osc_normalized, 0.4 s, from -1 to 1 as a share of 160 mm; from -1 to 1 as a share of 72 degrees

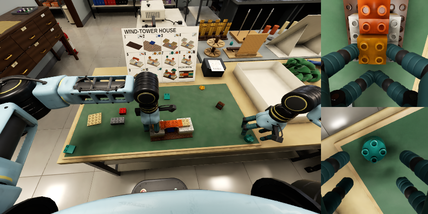R 311 -420 53, 0 0 -100, 41 91 0, 56, tips 18 -36 131, 19 37 131, -19 36 131, -19 -35 131. L 362 14 83, 4 0 -100, -100 -3 -4, 24, tips 19 18 130, 19 -23 131, -19 -5 130, -19 4 130. Base. Head -4 54. Camera 125 -7 533, 59 -4 -81, -7 -100 0

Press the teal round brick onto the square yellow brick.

[0.003, 0.007, 0.001, 0.000, 0.000, 0.000, 0.00, 0.000, 0.000, 0.000, 0.000, 0.000, 0.000, 0.000, 0.000, 0.000, 0.000, 0.000, 0.000, 0.000, 0.003, 0.002, 0.000, 0.000, 0.000, 0.83, 0.000, 0.000, 0.000, 0.000, 0.000, -0.006, 0.000, 0.000, 0.000, 0.000, 0.000, 0.000, 0.000, 0.000, 0.000, 0.000, 0.000]
